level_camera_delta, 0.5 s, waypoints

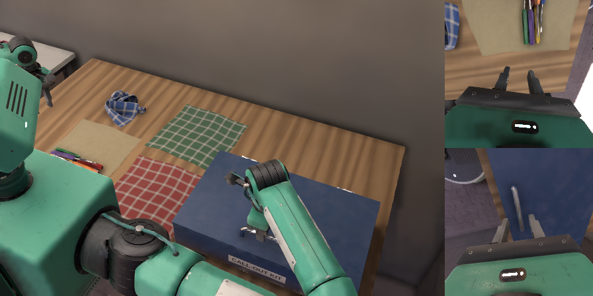R 108 860 618, 6 99 13, 41 -15 90, 44. L -586 877 1110, 0 100 0, -65 0 -76, 40. Base. Camera 1041, 0 69 72, 100 -1 0

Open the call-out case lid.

R502558508501500499495 L500500500500500500500 B500500500
